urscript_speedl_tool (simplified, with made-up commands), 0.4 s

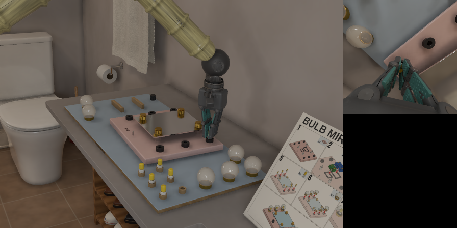R 150 579 1280, 0 100 0, -87 0 50, 7. Camera 652, 1 38 93, 100 -4 0

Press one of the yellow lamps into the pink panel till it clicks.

speedl(in_tool([0.003, -0.001, -0.001, 0.01, 0.01, 0.00]), a=5)
rq_move(211)
